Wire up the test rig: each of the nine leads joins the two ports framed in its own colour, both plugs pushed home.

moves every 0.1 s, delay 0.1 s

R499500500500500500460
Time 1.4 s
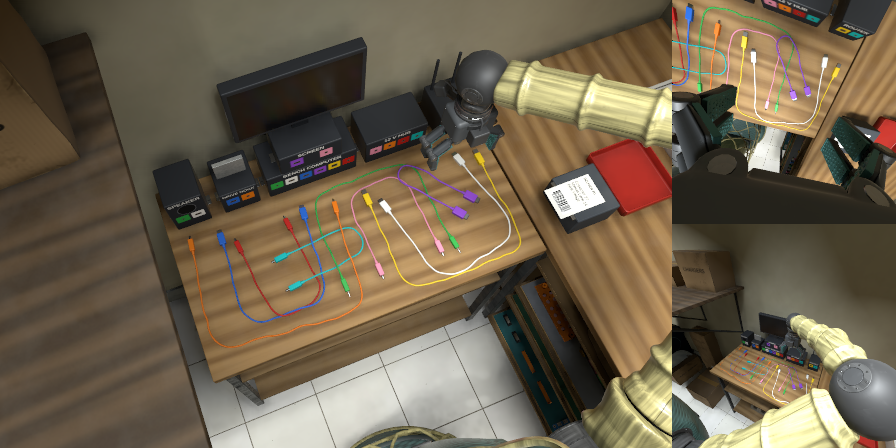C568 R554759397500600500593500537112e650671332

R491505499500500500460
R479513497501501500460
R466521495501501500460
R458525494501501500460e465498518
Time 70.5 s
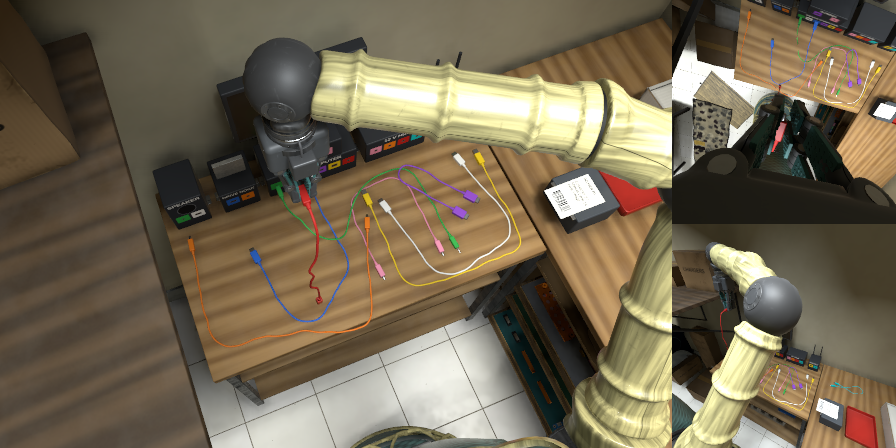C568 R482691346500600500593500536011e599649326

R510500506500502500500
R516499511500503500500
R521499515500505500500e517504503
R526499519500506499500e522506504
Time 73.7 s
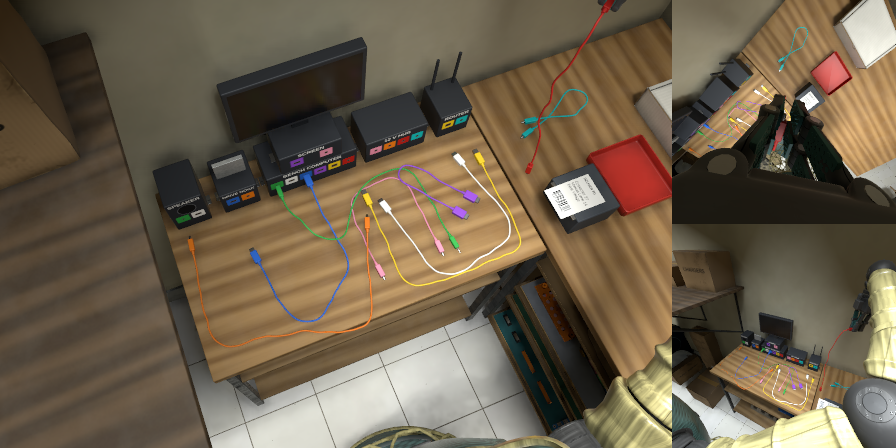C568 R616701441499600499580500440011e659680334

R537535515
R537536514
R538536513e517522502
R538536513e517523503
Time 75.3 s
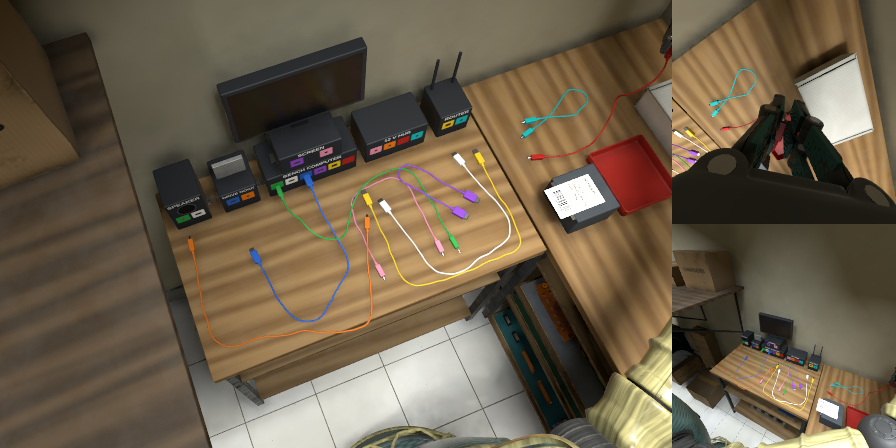C568 R678769469499600499594500467011e669715349

R481528514501458500500
R476525510501457500500e489522515
R474525507501457500500
R473525501501458500500
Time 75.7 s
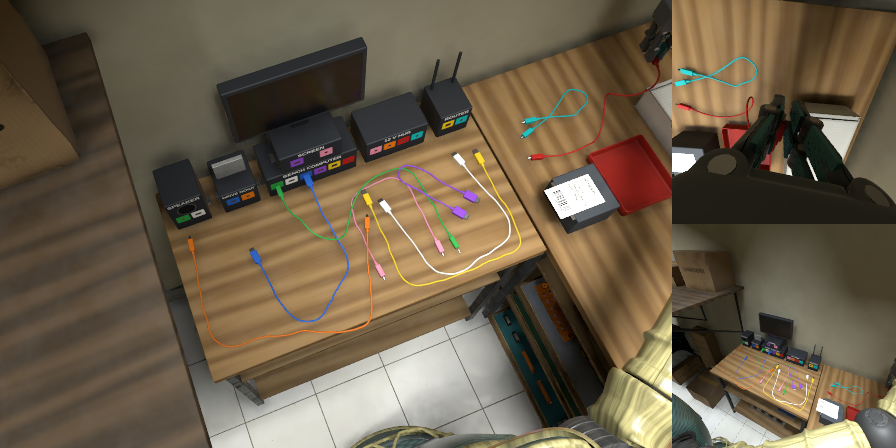C568 R674784476500600499597500525011e664721354

R472524496501459500500
R473523488500461500500
R474524483500461500500e514517495
R475524480500462501500e518518492
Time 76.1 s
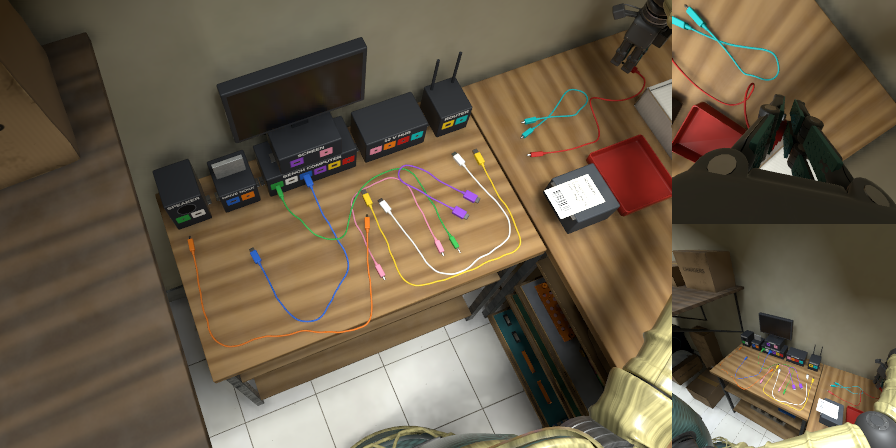C568 R662796475501600500558500581011e668725353

R475525480499462501500e514515493
R476525480499464501500e512514495
R478526479499467501500e513514493
R480526477500472501500e515513491
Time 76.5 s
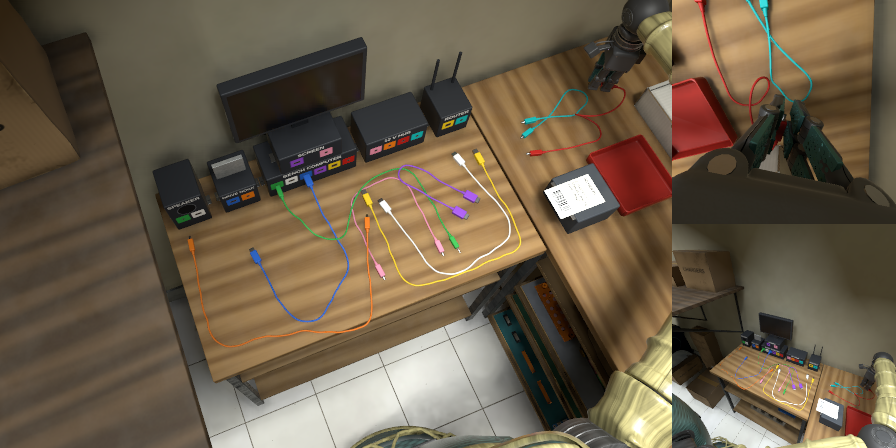C568 R651804467501600500513500599011e673727350

R481526477500477501500e514511491
R481525477500480501500e513511492
R483524478499482501500
R486521481499484501500
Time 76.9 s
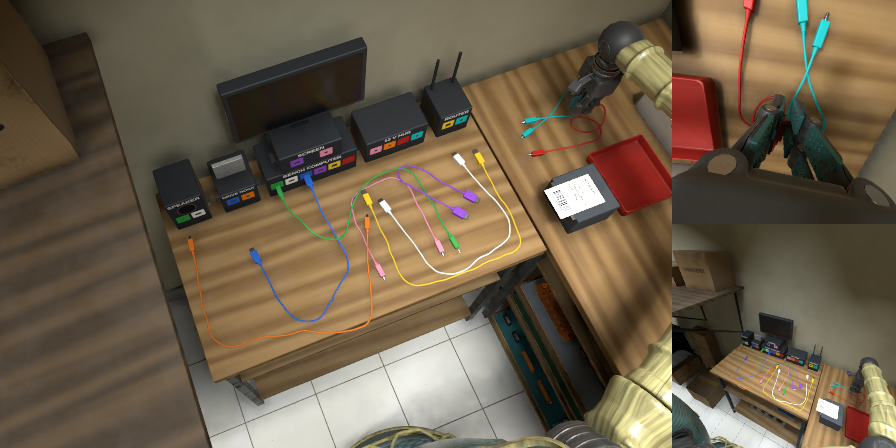C568 R641816456501600500472500596011e680732345

R487517485500488501500
R488514489500493500500
R489511491500496500510
R493506495
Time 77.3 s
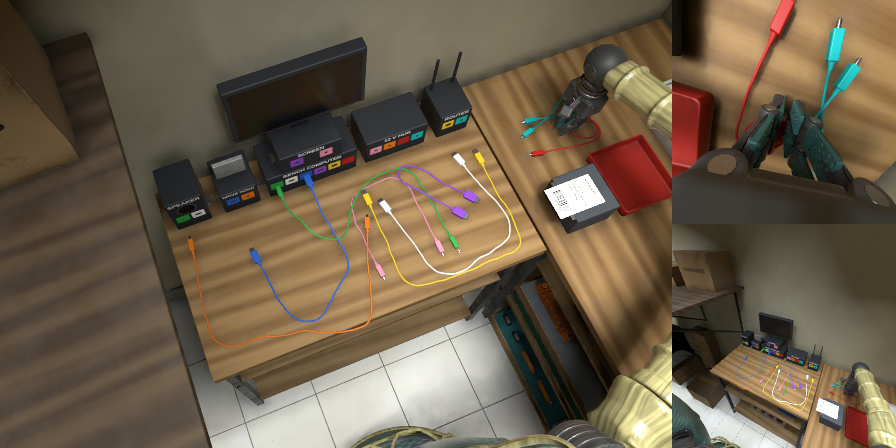C568 R636824450500600500457500590011e682734344

hold
hold
R499501499
hold
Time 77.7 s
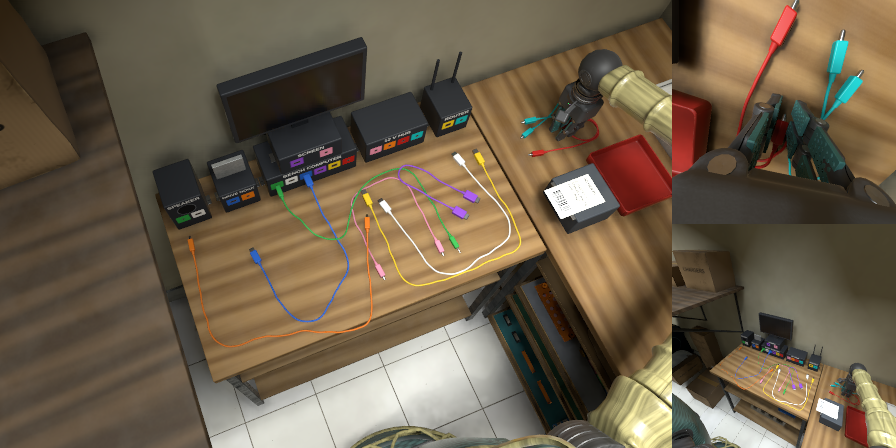C568 R635825449500600500456500590020e682734344

hold
hold
hold
R500491500
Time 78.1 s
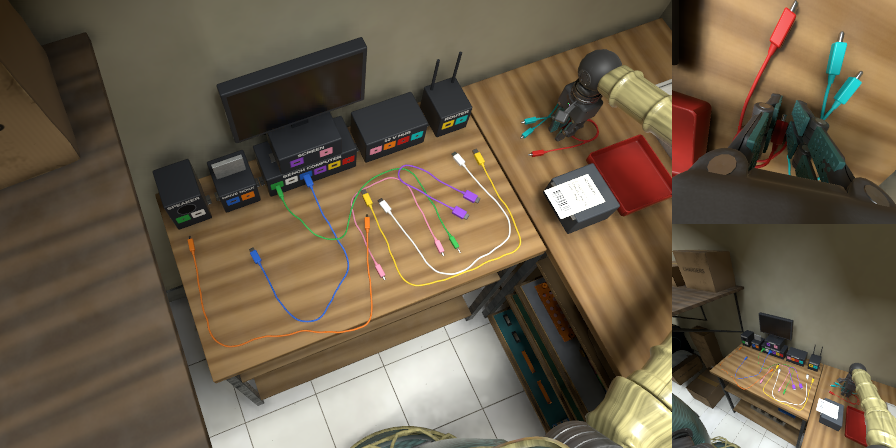C568 R635825449500600500456500590020e682734344

R499481499500500500503
R492473496
R482471492e501494498
R467475486
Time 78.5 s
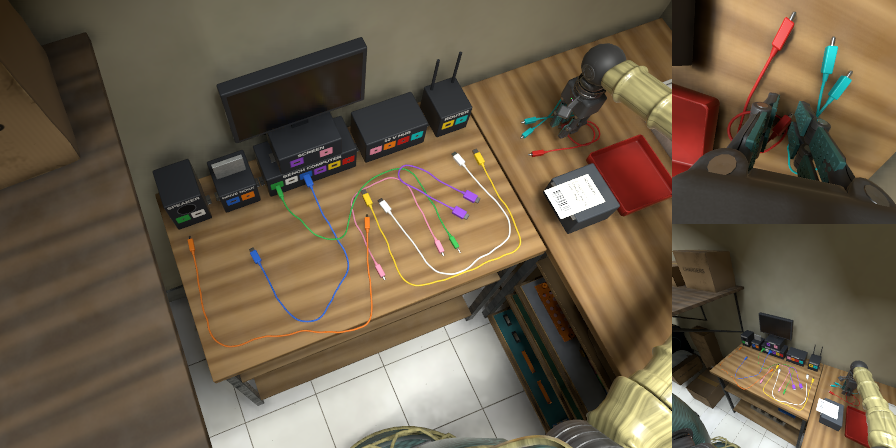C568 R633817448500600500457500590024e683731342

R455481481
R450484478
R449486477e492491505
R449490476e491493506
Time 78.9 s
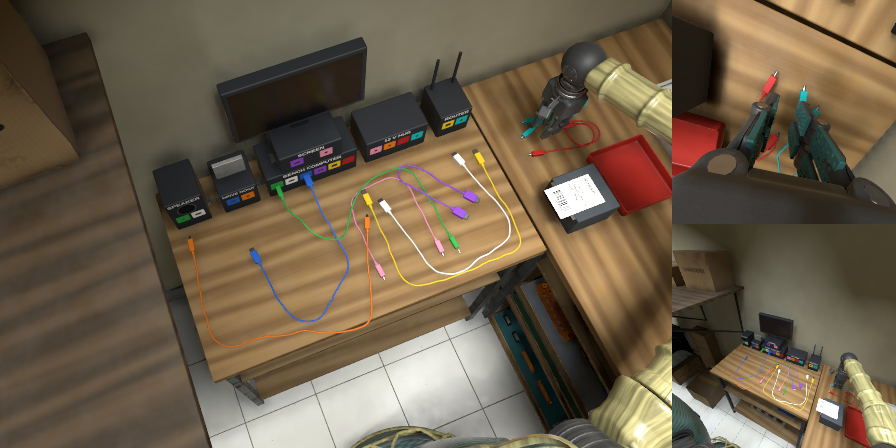C568 R617810442500600500456500590024e681727343

R450494476e489493508
R451498476e486492510
R453501476e485491510
R451500475e483491511
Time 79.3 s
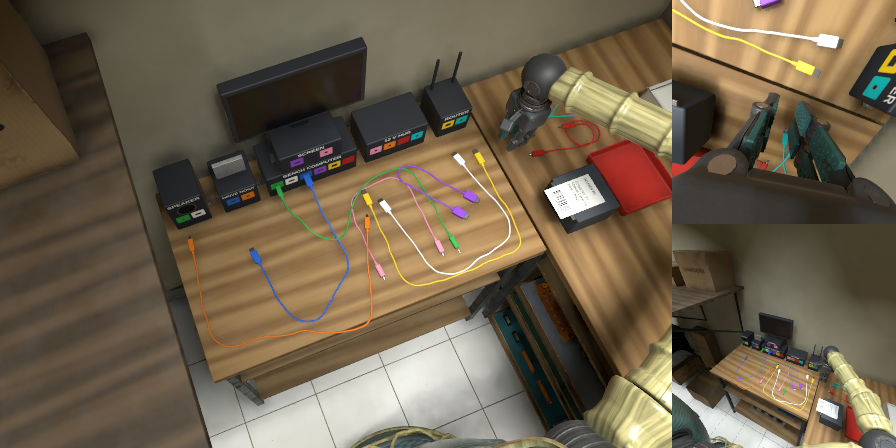C568 R593807430500600500456500590024e674723347

R449498474e480489512
R449499474e478488513
R451500474e476489514
R451500475e474490514
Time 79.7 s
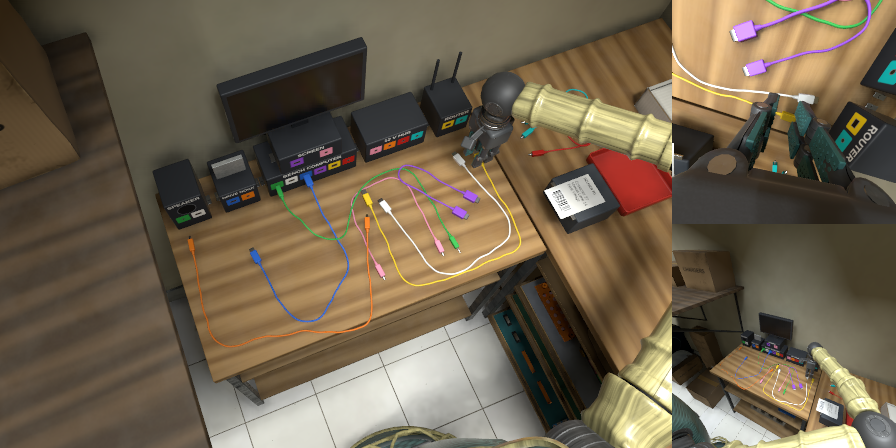C568 R571807419500600500456500590024e664717353

R451500475e471490515
R450500474e469489515
R451499475e468489514
R451500475e465491514
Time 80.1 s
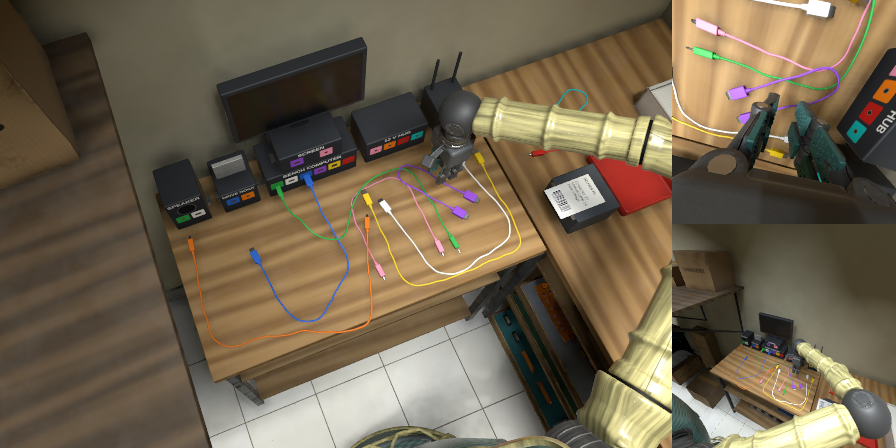C568 R549807408500600500456500590024e651712359

R451499475e463491514
R450499475e462491513
R450500474e460490512
R451500474e458491511
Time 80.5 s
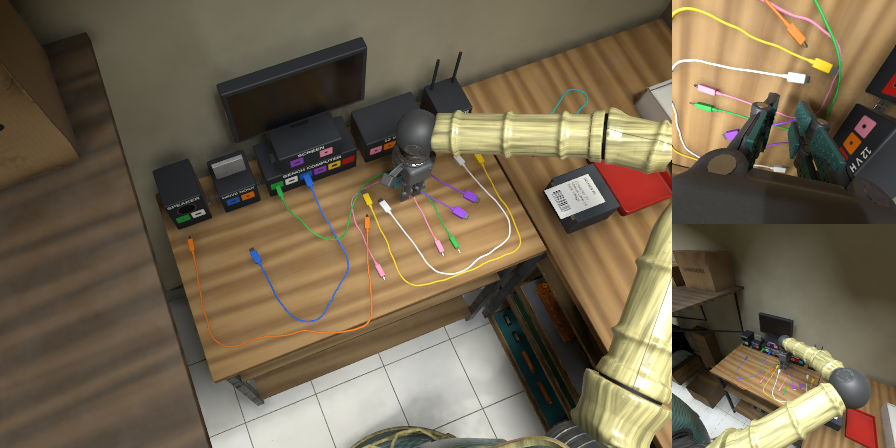C568 R531807399500600500456500590024e638709364

R451499475500500500500e457493510
R451500476e456495509
R450500475500502500500e455495508
R451501476500511501500e453493505
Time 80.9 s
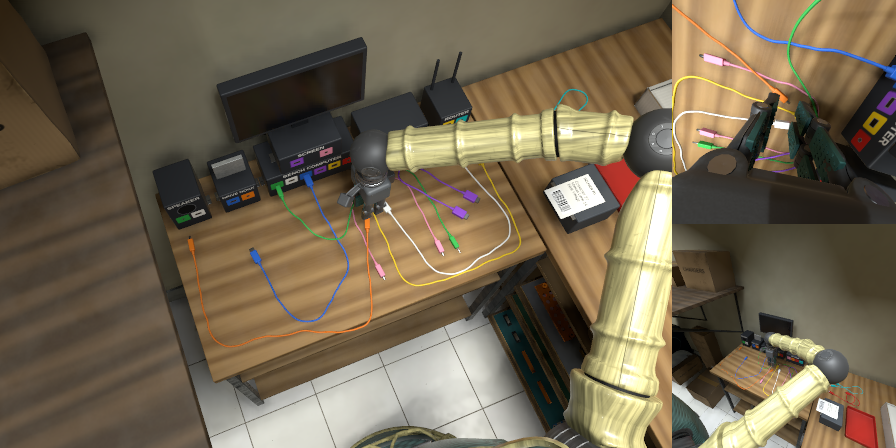C568 R509807388501600500457500590024e619706368

R451502476500521501500e451491502
R453503478500533500500e450489499
R454503480500543500500e449486496
R457504482500547500500e451485493
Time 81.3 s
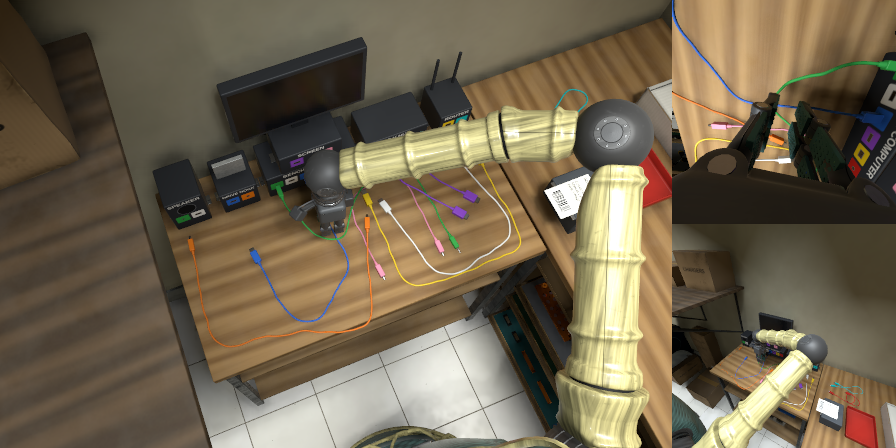C568 R486808377501600500494500600024e592700369

R460504483500547500500e452486490
R461505483501547501500e454487488
R461505483501546501500e453487486
R463506484500542500500e454489485
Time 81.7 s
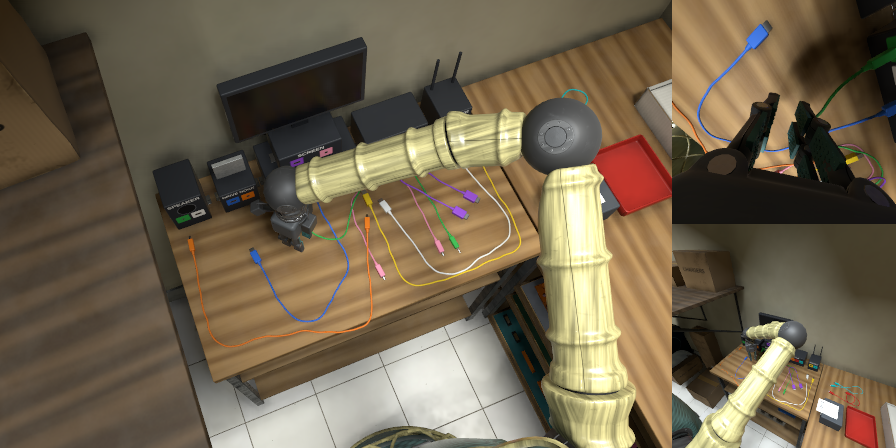C568 R470810370500600500553500585024e576696365

R466508486500534500500e460495487
R469513487500520500500
R474516489500507501500
R484512493
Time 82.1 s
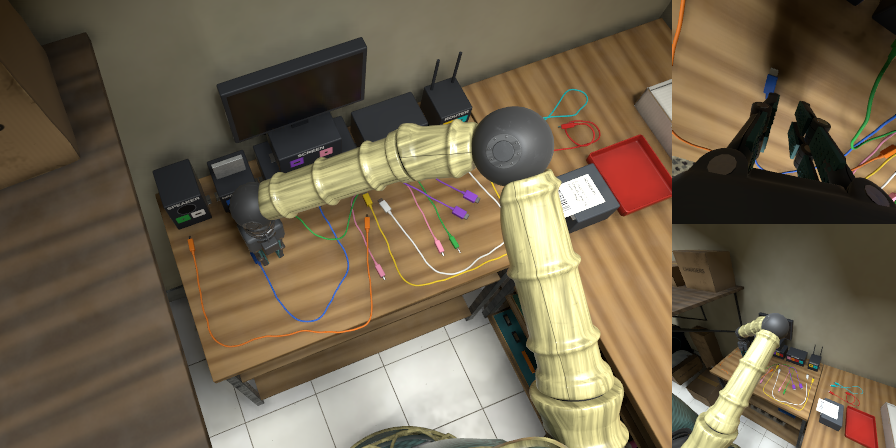C568 R455814364501600500587500550024e557694360

hold
hold
R501499499500500500500
hold
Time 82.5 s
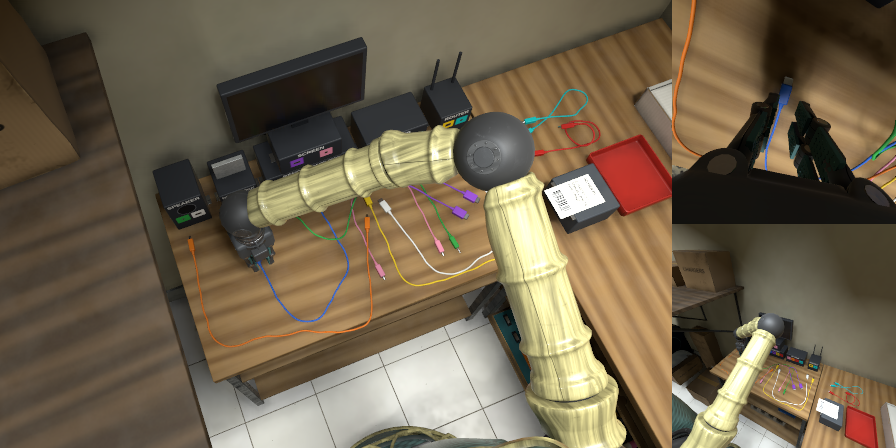C568 R451817362500600500587500549024e552695359

hold
hold
hold
R500499501
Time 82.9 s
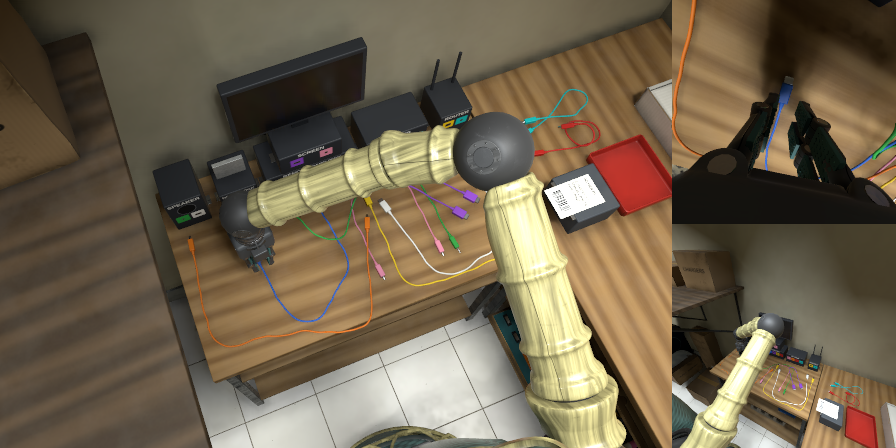C568 R451817362500600500587500549024e552695359

R501499501
hold
hold
hold
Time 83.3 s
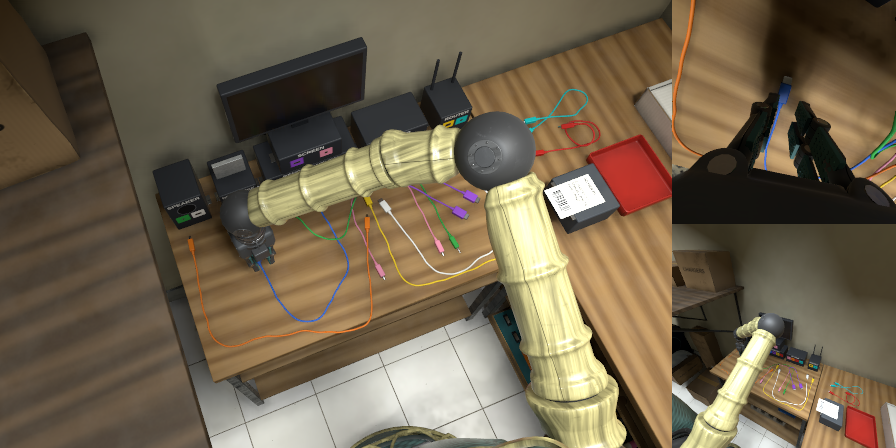C568 R451817362500600500587500549024e553695359

R497510499500499500500
R496520498500497500500e492513504
R497522498e492514504
R499516499e495509503
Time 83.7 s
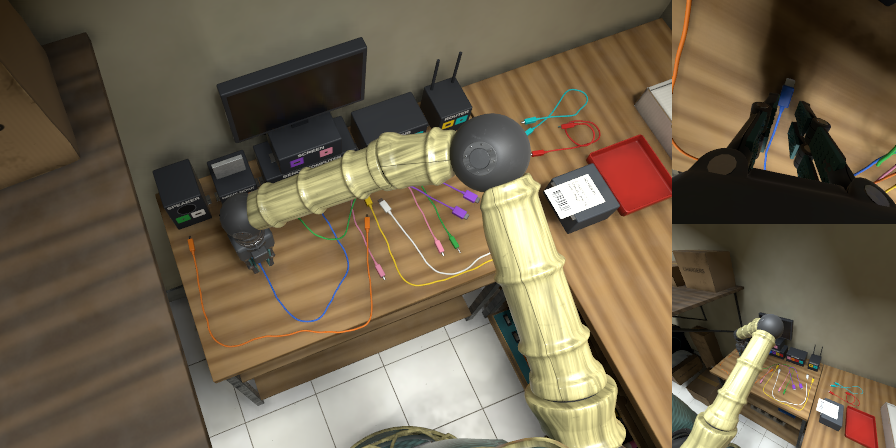C568 R450822362500600499586500551024e550699360

R500508499e497504501
Re499501500
hold
R500499500500500500476
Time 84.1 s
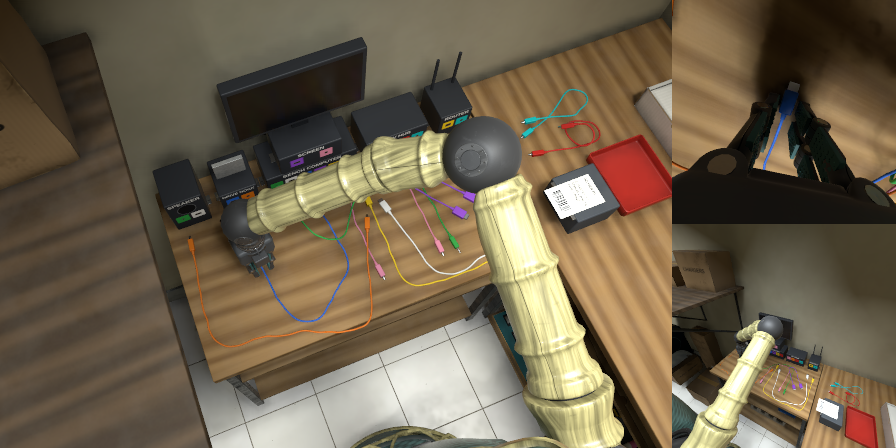C568 R450825362500600500586500551024e549700360

hold
hold
hold
hold
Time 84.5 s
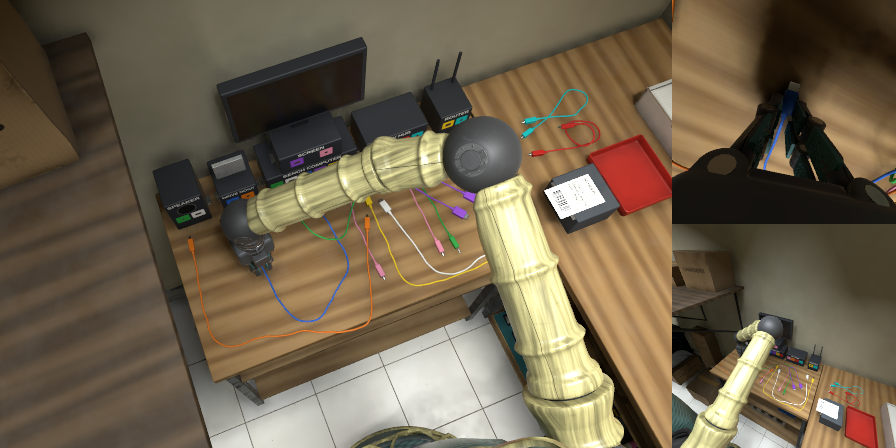C568 R450825362500600500586500551015e549700360

hold
R498486504
R495472510500501500500e507491498
R488470523500505500500e503496499
R481477536500509500500e494504500
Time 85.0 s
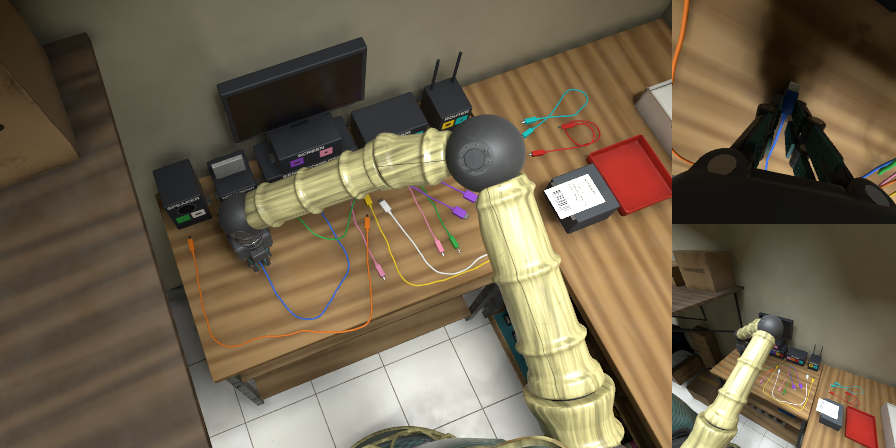C568 R448817365500600500587500550015e551698360

R479484539500510500500e489509501
R482490534501508500500e489510500
R488500525501505500500e490512501
R492509516
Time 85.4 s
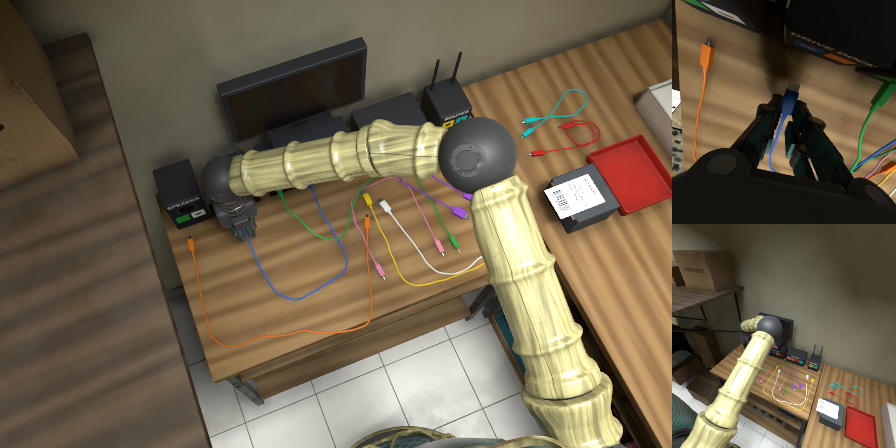C568 R441811379500600499592500539015e547701360

R496510508
hold
hold
hold
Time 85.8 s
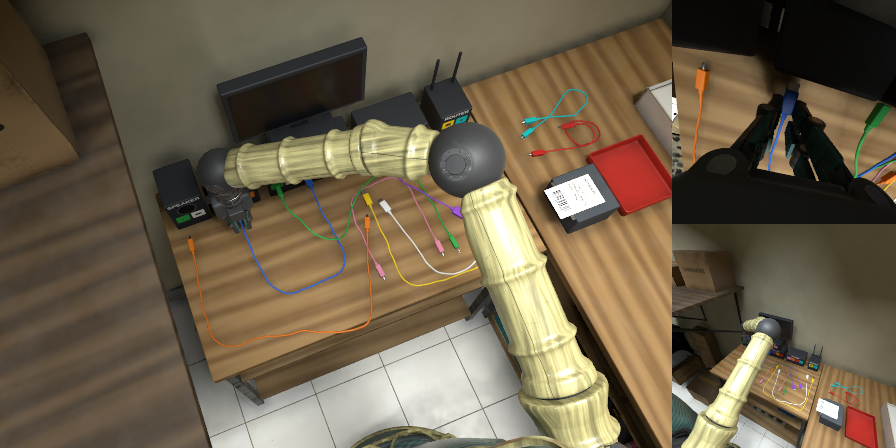C568 R439814384500600500593500537015e545705361

hold
hold
hold
R499498502
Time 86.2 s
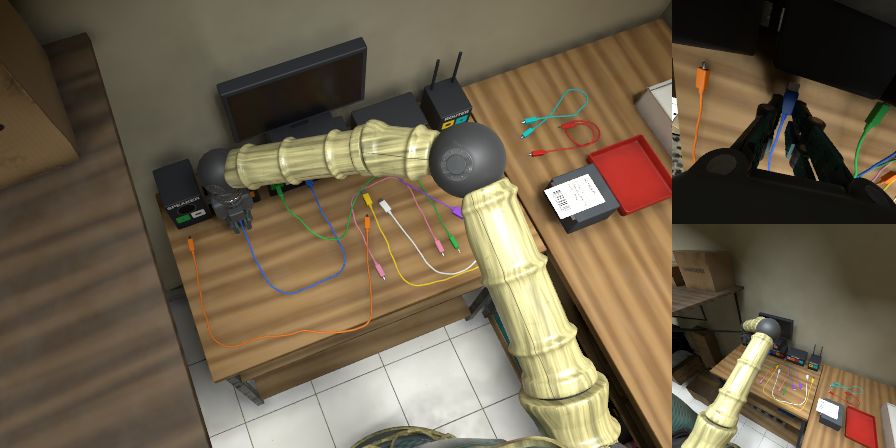C568 R439814383500600500593500537015e545705361

R498498505
R498498506
R497499506
R496499508501500501500
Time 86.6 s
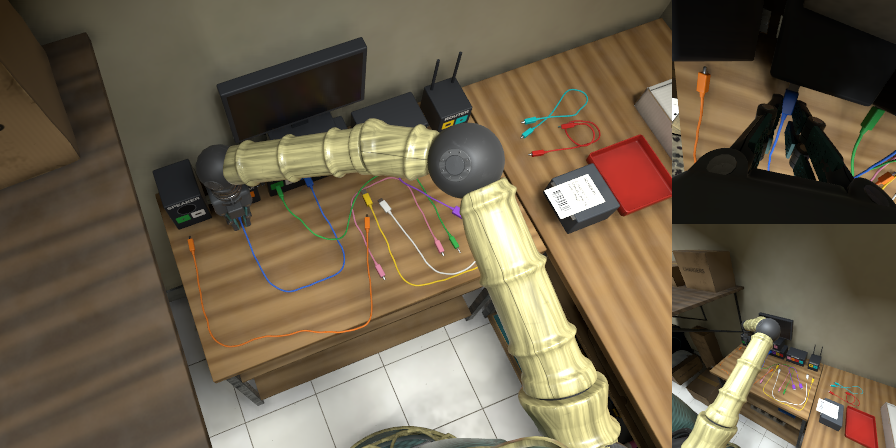C568 R438814386500600499593500538015e544706361

R496500510
R495500512502500501500
R495500513504500501500
R496499510
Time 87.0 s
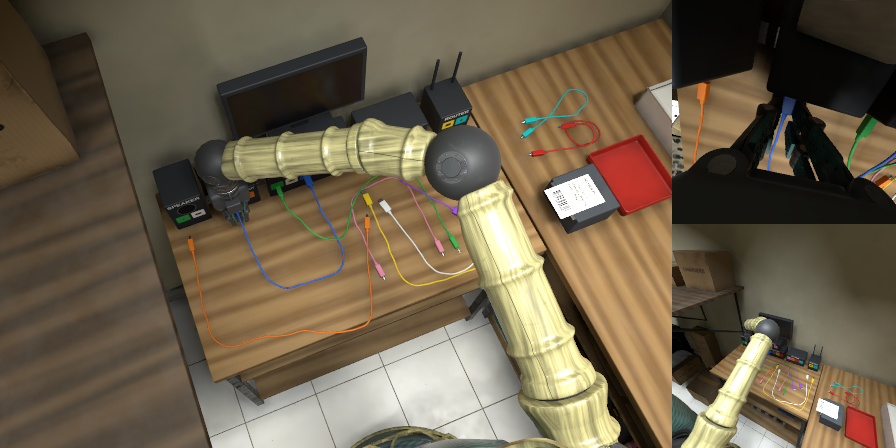C568 R437814388500600500593500537015e543707361

R496499509
R498499505501500502500e504500502
R500499500500500501500e505501503
hold
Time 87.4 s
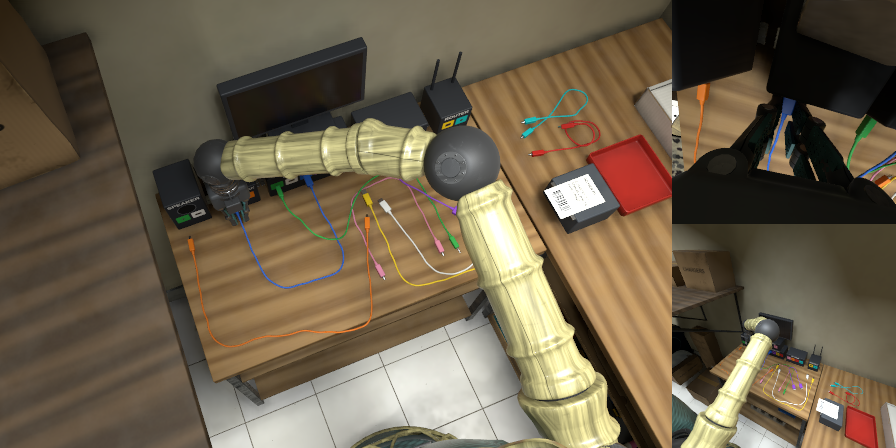C568 R437814388500600500593500537015e544707361

hold
R500499500500500500510
R500499500500500500507
hold
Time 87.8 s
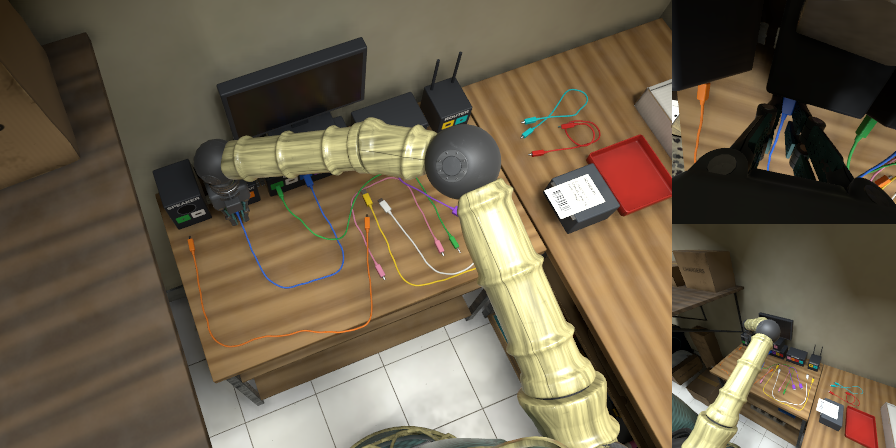C568 R437814388500600499593500537020e544707361

R500500499
R500499499
R501492498
R500484496
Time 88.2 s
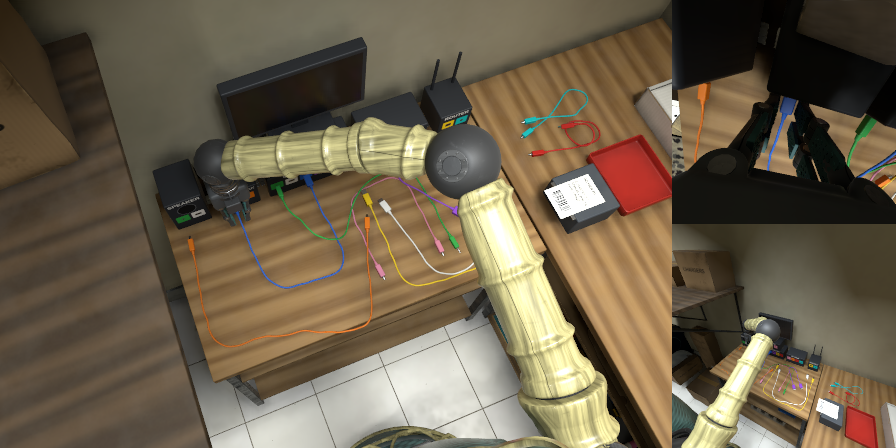C568 R437812388500600500593500537022e544706361

R494484489500501500500
R486490481500503500500
R473498475500504500500e478499489
R463502473500505500500e468506486
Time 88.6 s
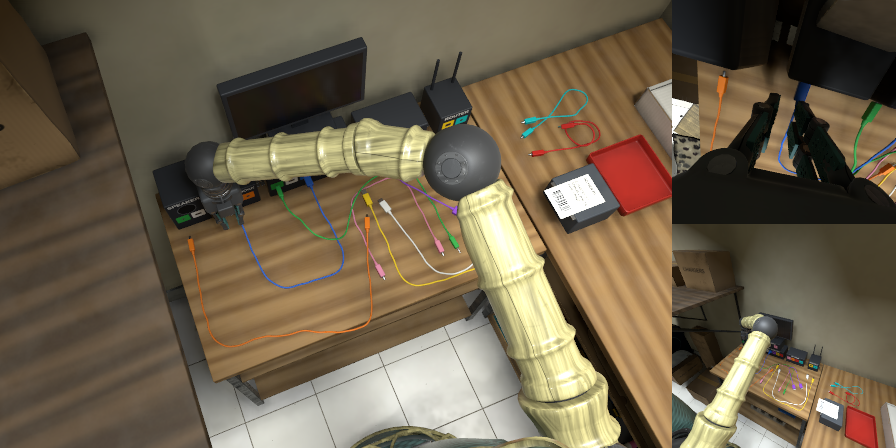C568 R431808381500600500594500534022e539703357

R460509474500505500500e464511485
R462515475500504500500e464515486
R470519480500503500500e471516489
R480519487e480515493
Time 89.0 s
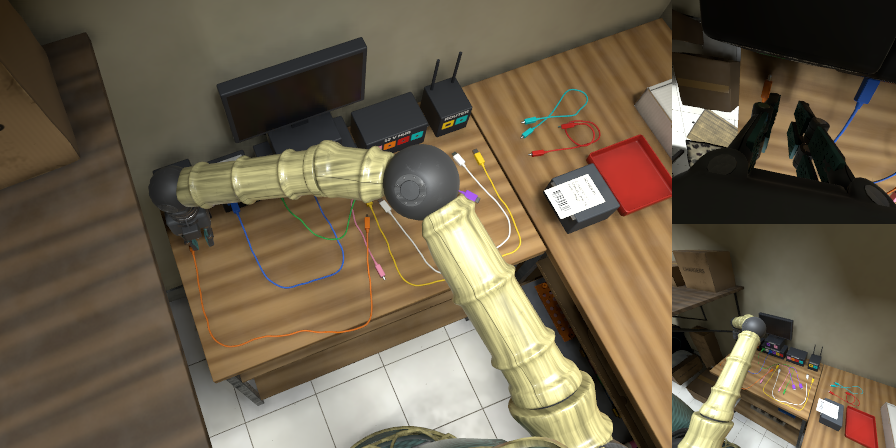C568 R417812371501600499596500528022e527707353

R490512494
R497504497
hold
hold
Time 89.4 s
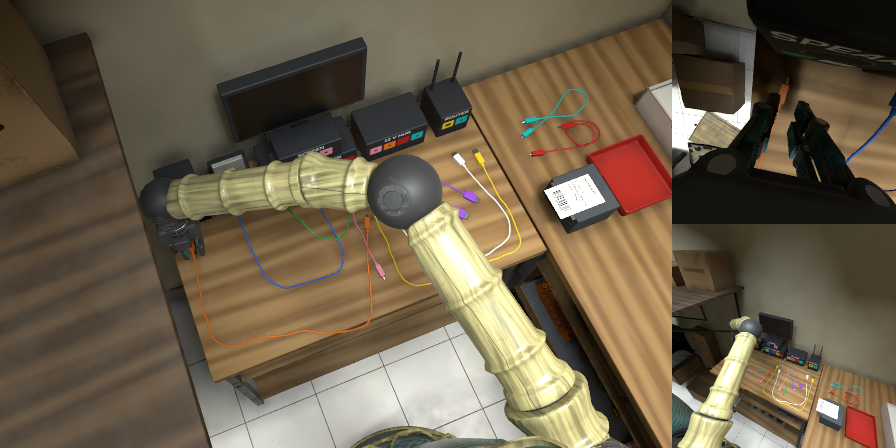C568 R413817368500600500596500528022e521712350

hold
R496510499
R493519498
R494521498
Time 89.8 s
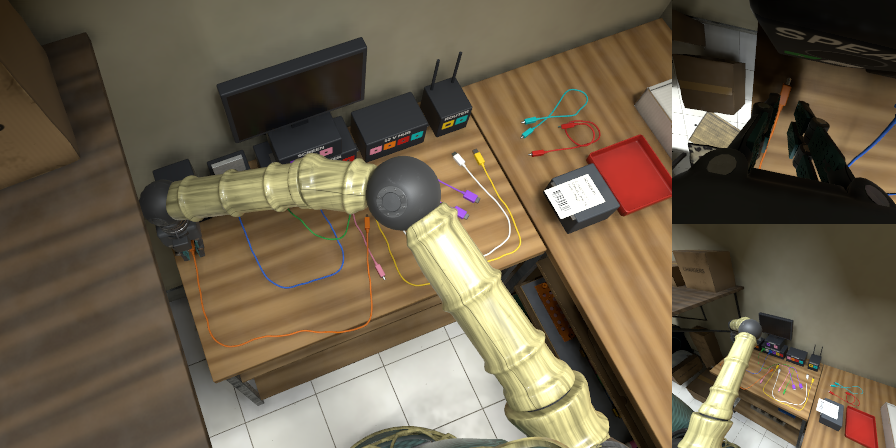C568 R411821368500600499596500528022e519714350

R498516499
R501508500
R501502500
hold
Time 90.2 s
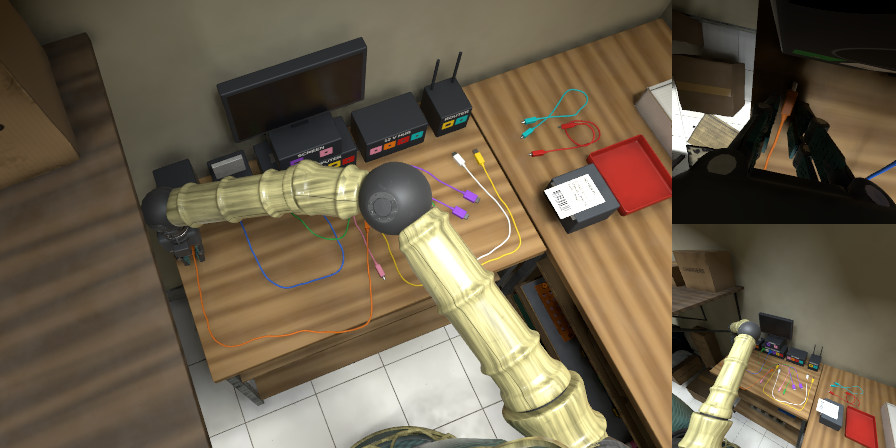C568 R411825368500600500596500528022e518717350

R500500500500500500478
hold
hold
hold
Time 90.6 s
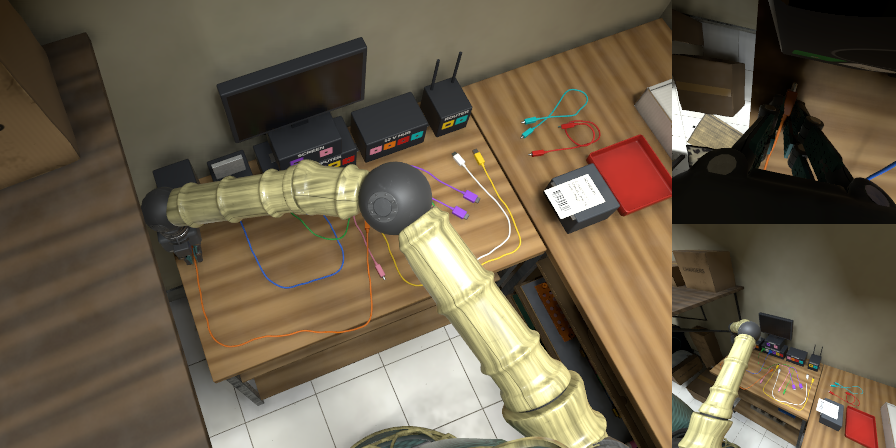C568 R411825368500600500596500528011e518717350

hold
hold
R503485500e507492502
R508471501e513482502
R521465503500499500500e524473505
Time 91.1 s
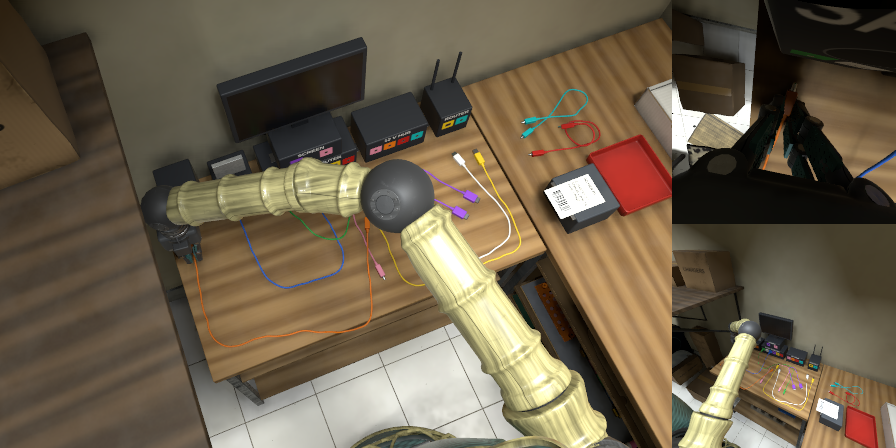C568 R412819368500600500596500528011e521713351

R534469504500497500500e535469509
R544476506500496500500e542470512
R549485507500496500500e544475513
R552492507499497499500e545480513
